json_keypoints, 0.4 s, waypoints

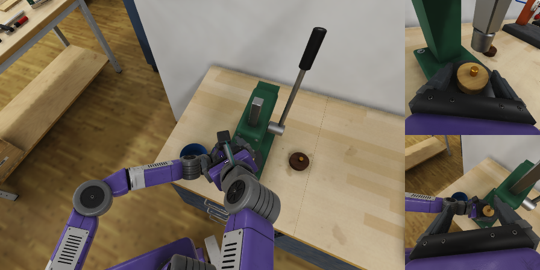R 281 -361 330, 73 -7 -68, 10 -97 21, 94. L 339 -475 78, 0 -93 -37, -100 0 0, 88. Camera 64 -272 855, 47 -10 -88, -34 -94 -8
{"right": {"points": [192.9, -352.8, 411.6, 275.2, -305.6, 318.6, 286.4, -416.6, 342.1]}, "left": {"points": [339.4, -363.8, 122.5, 285.4, -475.1, 78.0, 393.1, -475.3, 77.9]}}

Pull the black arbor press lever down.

{"right": {"points": [191.7, -360.6, 418.3, 277.6, -329.3, 330.4, 284.3, -409.4, 346.7]}, "left": {"points": [339.3, -355.8, 125.5, 285.3, -467.2, 81.0, 393.0, -467.3, 80.9]}}
